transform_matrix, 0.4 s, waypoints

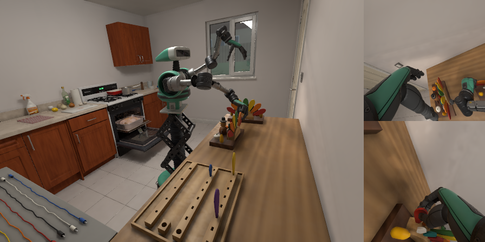R 528 -216 992, -11 -58 -80, 95 -30 9, 1, tips 15 36 124, 26 51 125, 6 53 125, -10 43 56, -22 42 51. L 491 -39 1394, 0 0 -100, -100 0 0, 96, tips 15 12 123, 21 -106 124, 4 -106 125, -13 -107 122, -28 -104 102. Base. Camera 422 -1414 1402, -25 91 -33, 97 24 -8
right matrix: 0.293 0.950 -0.110 0.528 0.755 -0.300 -0.583 -0.216 -0.587 0.088 -0.805 0.992; gripper: 0.001; thumb: 0.015 0.036 0.124; index: 0.026 0.051 0.125; middle: 0.006 0.053 0.125; ring: -0.010 0.043 0.056; little: -0.022 0.042 0.051
left matrix: 0.000 -1.000 -0.003 0.491 -1.000 0.000 -0.004 -0.039 0.004 0.003 -1.000 1.394; gripper: 0.096; thumb: 0.015 0.012 0.123; index: 0.021 -0.106 0.124; middle: 0.004 -0.106 0.125; ring: -0.013 -0.107 0.122; little: -0.028 -0.104 0.102
base: 0.000 0.000 0.000

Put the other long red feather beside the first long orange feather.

right matrix: 0.291 0.950 -0.111 0.528 0.755 -0.300 -0.584 -0.217 -0.588 0.086 -0.804 0.992; gripper: 0.007; thumb: 0.015 0.033 0.124; index: 0.029 0.054 0.125; middle: 0.005 0.056 0.125; ring: -0.011 0.042 0.056; little: -0.021 0.041 0.052
left matrix: 0.000 -1.000 -0.002 0.491 -1.000 0.000 -0.003 -0.040 0.003 0.002 -1.000 1.394
base: 0.000 0.000 -0.001
